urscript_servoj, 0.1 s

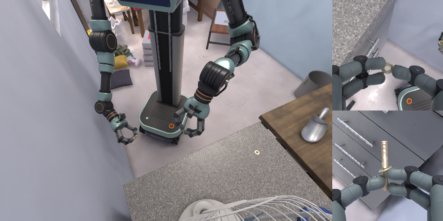R joints 22 -9 27 88 -51 -69, 524 59 734, 40 86 -32, 85 -21 49, 2, tips 0 -12 130, 12 7 130, -12 7 130. L joints -11 35 120 38 -71 92, 472 298 915, 50 -21 -84, -28 -96 7, 8, tips 0 14 130, 12 -11 130, -12 -10 130. Torso joints 773. Camera 728 348 1455, -50 -23 -84, -36 93 -4
servoj([0.3769, -0.1546, 0.4688, 1.5283, -0.8970, -1.2019]) # right
rq_move(252) # right
set_thumb([0.000, -0.012, 0.130]) # right
set_index([0.012, 0.007, 0.130]) # right
set_middle([-0.012, 0.007, 0.130]) # right
servoj([-0.1886, 0.6142, 2.1023, 0.6707, -1.2465, 1.6061]) # left
rq_move(239) # left
set_thumb([0.000, 0.014, 0.130]) # left
set_index([0.012, -0.011, 0.130]) # left
set_middle([-0.012, -0.010, 0.130]) # left
set_torso([0.773])

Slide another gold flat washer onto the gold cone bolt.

servoj([0.3762, -0.1547, 0.4700, 1.5276, -0.8969, -1.2011]) # right
rq_move(255) # right
set_thumb([0.000, -0.004, 0.125]) # right
set_index([0.012, 0.000, 0.125]) # right
set_middle([-0.012, 0.000, 0.126]) # right
servoj([-0.1385, 0.3650, 2.0442, 0.5795, -1.3398, 1.4571]) # left
rq_move(255) # left
set_thumb([0.000, 0.009, 0.127]) # left
set_index([0.012, -0.007, 0.128]) # left
set_middle([-0.012, -0.007, 0.128]) # left
